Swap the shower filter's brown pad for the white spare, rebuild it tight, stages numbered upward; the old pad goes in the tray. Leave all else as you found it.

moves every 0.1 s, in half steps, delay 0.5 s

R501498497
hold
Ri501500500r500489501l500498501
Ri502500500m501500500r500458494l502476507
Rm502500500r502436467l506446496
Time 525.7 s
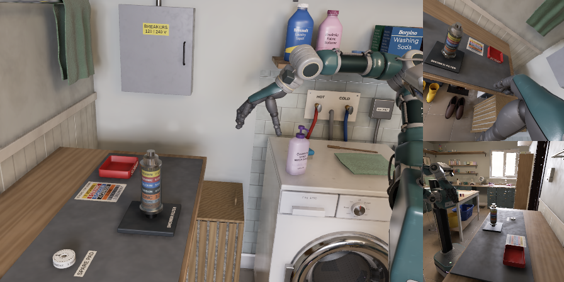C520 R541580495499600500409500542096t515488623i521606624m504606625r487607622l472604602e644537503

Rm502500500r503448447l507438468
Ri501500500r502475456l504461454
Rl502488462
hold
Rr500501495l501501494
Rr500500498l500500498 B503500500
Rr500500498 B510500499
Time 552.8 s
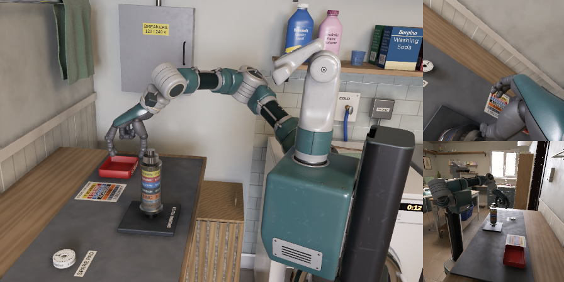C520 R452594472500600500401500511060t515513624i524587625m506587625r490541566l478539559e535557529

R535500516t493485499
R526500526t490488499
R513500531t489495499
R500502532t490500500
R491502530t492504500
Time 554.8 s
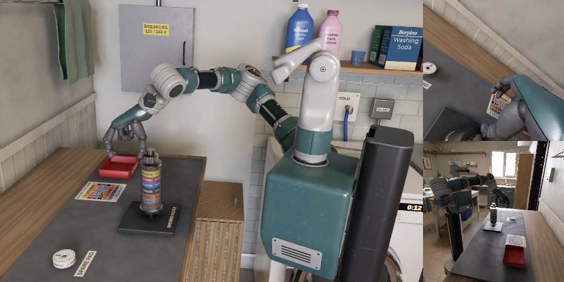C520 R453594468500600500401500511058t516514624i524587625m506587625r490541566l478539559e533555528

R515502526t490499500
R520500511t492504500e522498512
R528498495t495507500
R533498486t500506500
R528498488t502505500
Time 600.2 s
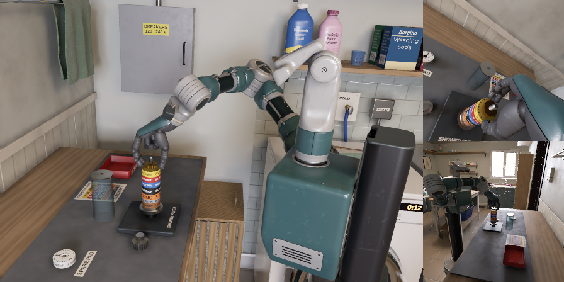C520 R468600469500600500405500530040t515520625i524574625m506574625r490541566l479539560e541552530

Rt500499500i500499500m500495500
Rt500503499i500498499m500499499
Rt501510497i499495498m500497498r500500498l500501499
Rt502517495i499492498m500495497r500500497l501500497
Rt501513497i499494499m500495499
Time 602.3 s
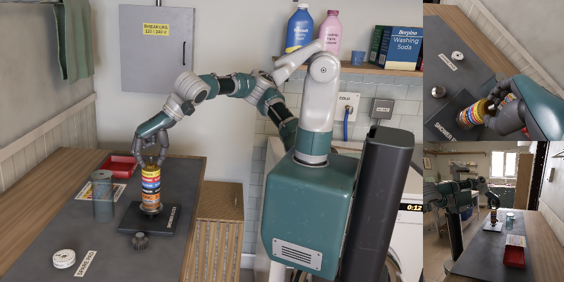C520 R468599469500600500402500482023t515528624i524567626m506565625r490542556l478541551e545561537

R503494497500456500500e503524512
R501496497500448500500
R503496497500442500500
R503496497500440500500
R503496497500440500500i498490497r500501499
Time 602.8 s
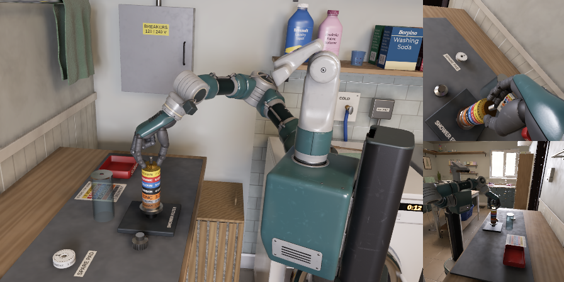C520 R468599469500600500403500474023t515528624i524567626m506565625r490542556l478542551e545562538

R503496497500442500500
R503496497500442500500e470522491
R503496497500442500500
R503496497500450500500
R503496497500462500500
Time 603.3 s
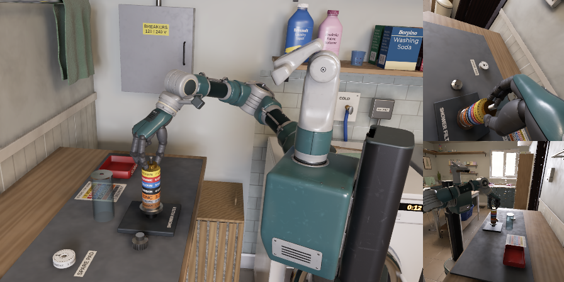C520 R468599469500600500427500432023t515528624i524567626m506565625r490542556l478542551e544570540

R501500497500478500500
hold
hold
R501484497502500499500
R501468497
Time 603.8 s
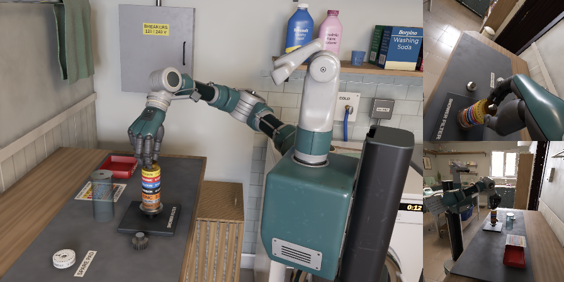C520 R468599469500600500467500406023t514528624i524567626m506565625r490543556l478542551e536577538

R501450493500506500500
R501444487500514500500e502462490
R500464468500522500500e500466489
R498494449502528499500e498476490
R496520443502534499500
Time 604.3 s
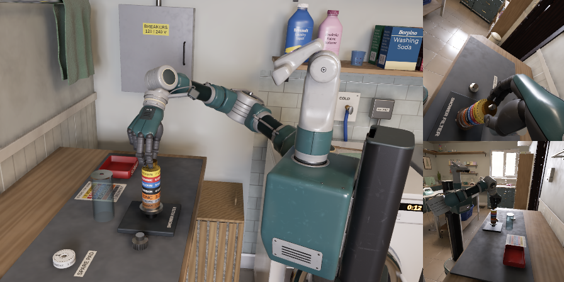C520 R468597469500600500473500404023t515528624i524567626m506565625r490543556l478542551e534577537

R496530450501538502500
R499536455501538502500
R499536461500538500500
R498538464500538500500
R499538466500538500500e501476491
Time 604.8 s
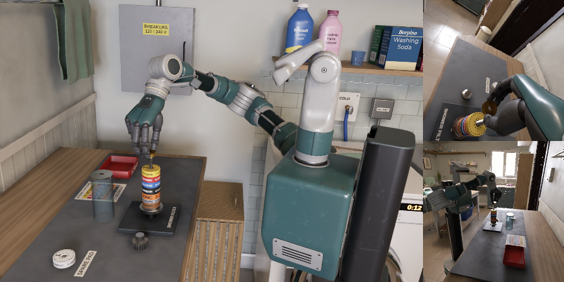C520 R468589462501600500457501410023t515528624i524567625m506565625r490543556l478542551e533570535

R501538465498538501500e499472487
R500538468498538501500
R500540470500538500500
R499542472500540500500
R499544472500540500500
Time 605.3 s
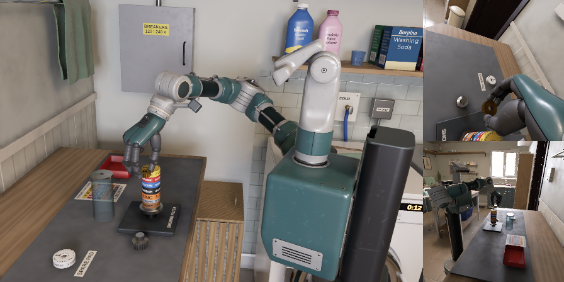C520 R467600451500600501427501432023t515528624i524567625m506565625r490543556l478542551e533564532

R500548474500538500500
R501552476500538500500e469484463
R500556478500538500500
R500562480502536499500
R500564485502532499500
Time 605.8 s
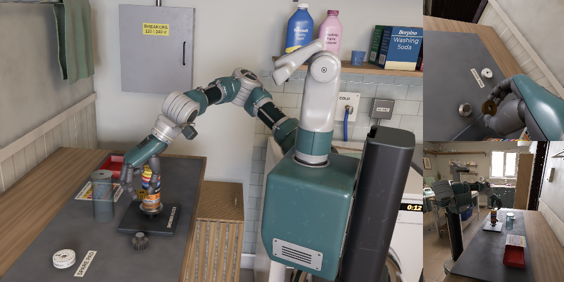C520 R466610445500600500409500458023t515528624i524567625m506565625r490543556l478542551e531559528

R501552491500520500500
R502536495500510500500
R502518499
R501506497500500500500
R501498497
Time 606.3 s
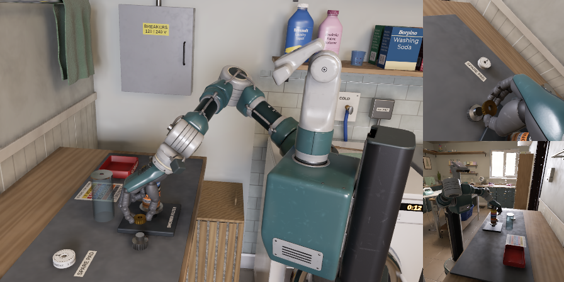C520 R466626440500600501400500492023t515528624i524567625m506565625r490543556l478542551e520557517

hold
R501498497
hold
R501502497
R499504498
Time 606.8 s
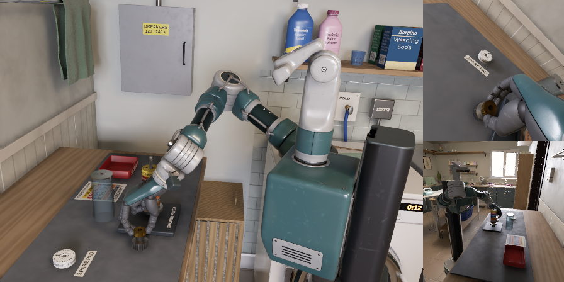C520 R466631439500600500400500497023t515528624i524567625m506565625r490543556l478542551e518559516

R499506498
R499508498
R501510497e499500498
R503510497
R501498497
R501498497
hold
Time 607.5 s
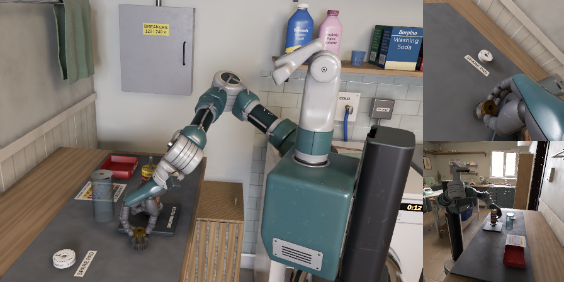C520 R465632439500600500400500496023t515528624i524567625m506565625r490543556l478542551e518560516

hold
hold
hold
Rt501509498i499494499m500497499
Rt500501500i500499500m500499500e498508505
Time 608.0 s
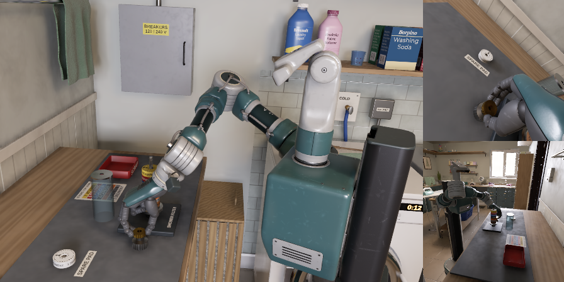C520 R465633439500600500400500496023t515528624i524567625m506565624r490543556l478542551e518560516

Rt500499500i500501500m500501500
Rt500499500i500502500m500502500
Rt500499500i500502500m500502500
Rt500498500i500503500m500503500
Rt500492500i500507500m500508500r500499502l500499501
Rt500487500i500512500m500513501r500498506l501498505
Rt500485500i500513500m500515501r500499505l500499504
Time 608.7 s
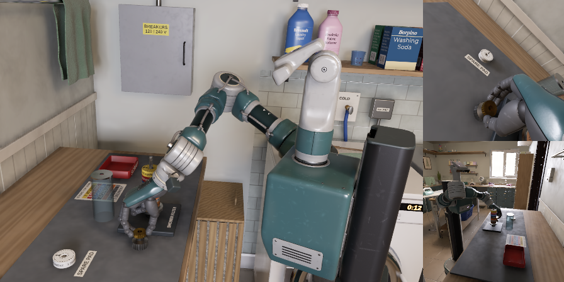C520 R466633439500600500400500496025t515526624i524567626m506565625r490543556l478542551e517561516

Rm500511500r500499503l500499503
Rr500498503l500500502
Rr500498504
hold
Rl500500502
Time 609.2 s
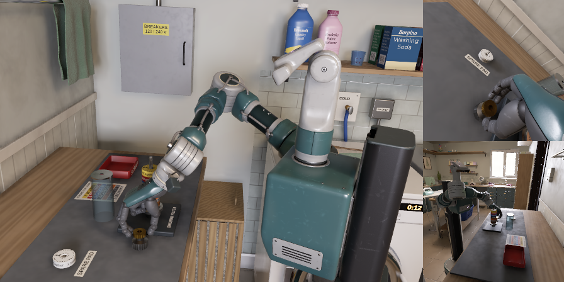C520 R466633439500600500400500496046t515517625i524578626m506577625r490541559l479540554e517561516

R501494497r500501501
R501482497r500501501
R502462499498504501500r500501501l501500501
R501438502494510502500l501500501
R502420506490518502500
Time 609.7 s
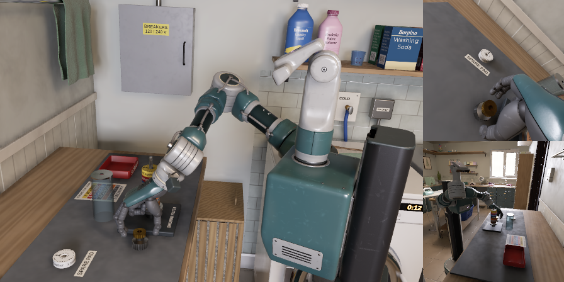C520 R466633439500600500400500496061t514509624i524584626m506585625r490539564l478540556e517561516

R503410512488524503500l500499501e538462512
R504412520486528504500e543462515
R503418527484528504500e544470518
R504428535484530504500
R504434542484530504500
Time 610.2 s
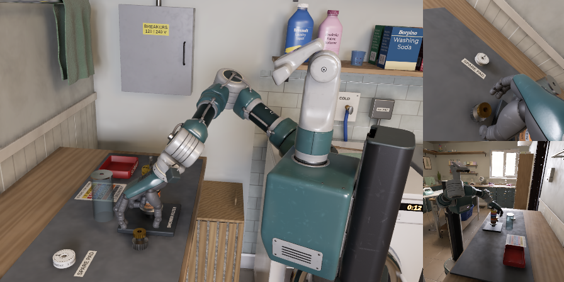C520 R466625440499600498400499500061t514509624i524584626m506585625r490540566l479540559e520557517

R507440549484530504500
R508446560484530502500
R509454568486528504500
R507464575486526504500
R508476570490520502500e552514537
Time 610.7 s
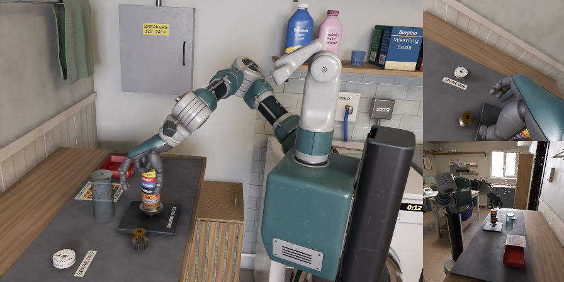C520 R466602447493599485404497527061t514509624i524584626m506585625r490540566l479539559e533549523

R506488552494512500500e539512527
R504496526498506501500e523506514
R501500508
hold
hold
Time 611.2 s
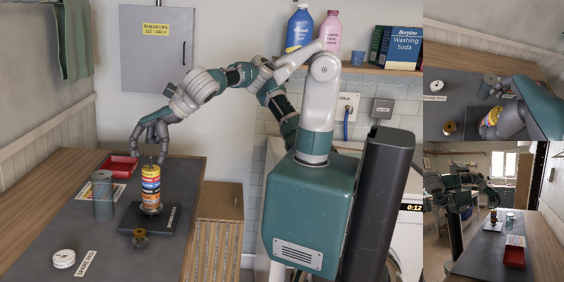C520 R468589464484595474413499550061t514509624i524584626m506585625r490540566l479539559e547551533

hold
Ri499501500
Rt501496501i498506501m499489496
Rt500488500i495514500m499470483
Rt501483499i494518498m499463464
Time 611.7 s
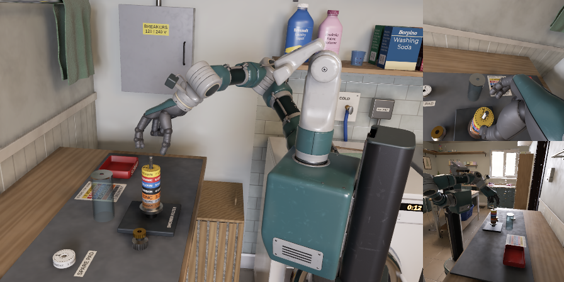C520 R468589470483595473415500553061t514509624i524584626m506585625r490540566l479539559e550551534

Rt500484498i493514497m500473459
Rt500489498i497508498m501487471
Rt500495499i498503499m501496485
Rm501498493
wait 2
Rm500500499
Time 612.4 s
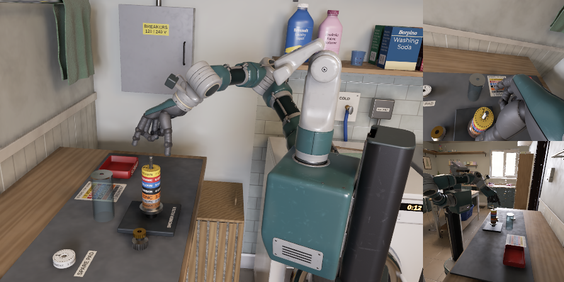C520 R468589470483595473415500553069t515491624i516604624m505546585r490540566l479539559e550551534

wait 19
R500508496t500504501i500490502
R500522496t500509502i500485502
R501544497t500511501i500484501
R501560497498502501500t500513500i500488500
R501566497t500510500i500496500
R501560497t500504500i500499500
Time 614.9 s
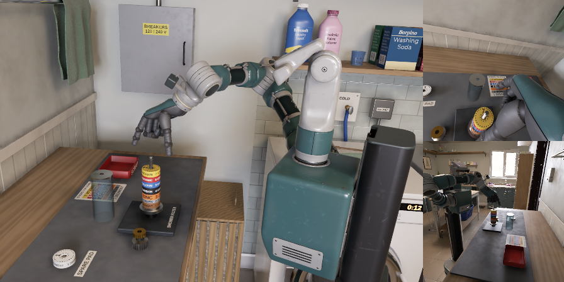C520 R468589470483595473415500553072t515488623i515606624m506543574r490540566l479539559e550551534

R501544497t500504500i500493500m500500499
R503528497t500502500i500498500m500501500e499508503
R502512495t500504500
Rt500505500i500497500
Rt500502500i500501500
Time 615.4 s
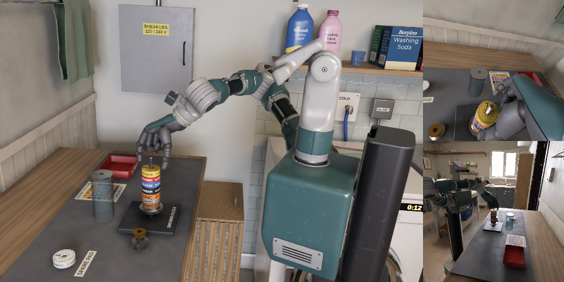C520 R468600469483594472416500554047t515503624i516586625m506543574r490540566l479539559e548556536

Rm500499500
hold
hold
Rt500504500i500495500
hold
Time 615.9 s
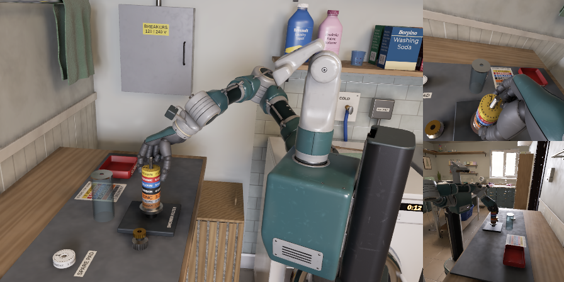C520 R468607469482594472416500554041t515508625i516584626m506544574r490540566l479539559e547558537

hold
Rt500504500i500495500
Ri500495500
R501500497t500503500i500495500
Rt500504500i500495500
Rt499500500i500499500
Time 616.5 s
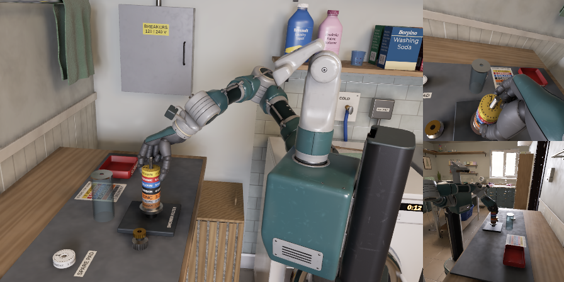C520 R468607469482594472416500554035t515512625i515580626m506543574r490540566l479539559e547558537

Rt500505499i500494499m500500499
Rt501511499i501489498m500500497r500500497l501501498
Rt501515498i501485497
Rm500500497l501500497
R501490497t501515498i502484497m500500497r500500497l500500497
R499476498i502484497m500500497
R499456498m500500497r500500497l500500498
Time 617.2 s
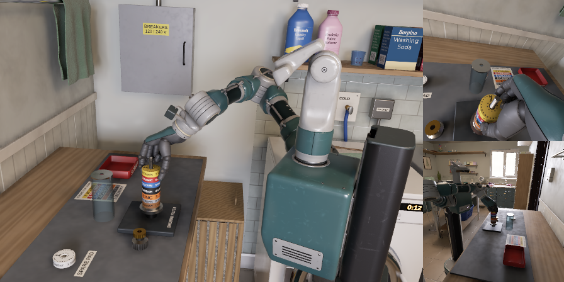C520 R468607469482594472416500554030t515515625i515575626m506543574r490540566l479539559e547558537

R501438497m500500497r500500497l500501498
R501426497
R500426500m500500497r500501497l500501498e516472491
R500444515
R502470542
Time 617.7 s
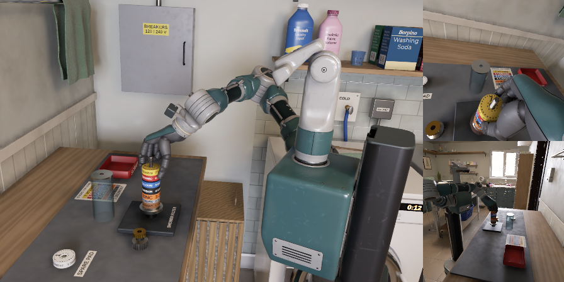C520 R468604470482594472416500554027t515516625i515574625m506543569r491540561l479540555e548557537

R503504568t500516497m500501498r499501499l500501498
R503536585
R504560587
R503576579m500501499r500501499e550556536
R502588566
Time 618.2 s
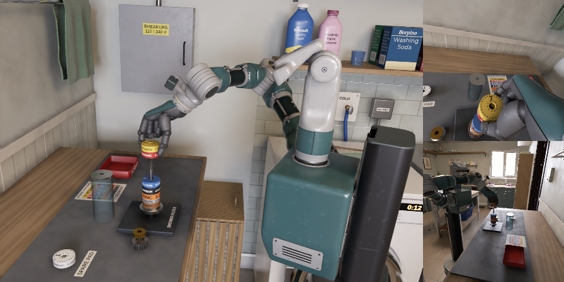C520 R468589471482594472416500554027t515516625i515574625m506543565r491541558l479541553e551552535

R502596556
R503604544
R503606533
R502602521e514544512
R502594510e505534507
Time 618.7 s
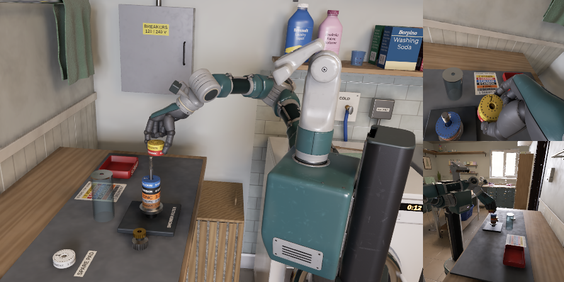C520 R469601494483594472416501554028t515516624i515574625m506545563r490542556l478542551e564567546

R502572504
R502550499
R501526497
R501510497
hold
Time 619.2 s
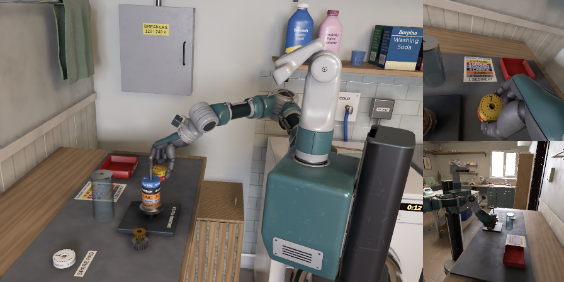C520 R469625503483594472416501554028t515516624i515574625m506545563r490542556l478542551e568578549

hold
hold
hold
hold
R500498500
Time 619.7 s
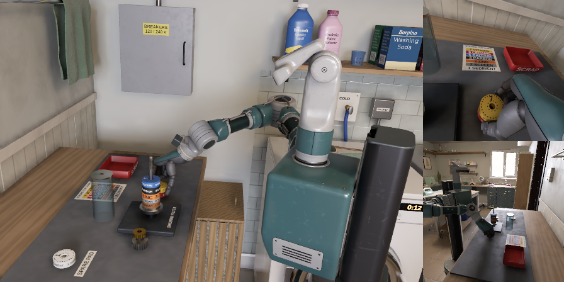C520 R469637504483594472416500554028t515516624i515574625m506545563r490542556l478542551e568583550

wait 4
R500502496
R501506497
R501510497
R501508497
R501508497
R501508497
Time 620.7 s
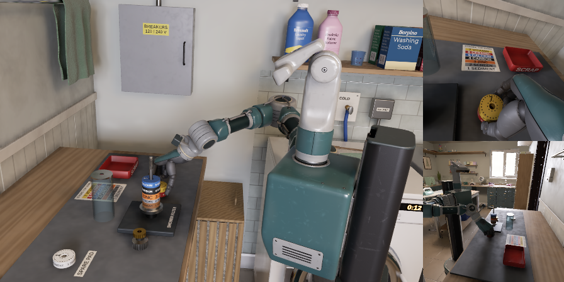C520 R469637504483594472416500554028t515516624i515574625m506545563r490542556l478542551e568583550

R501498497
hold
hold
hold
hold
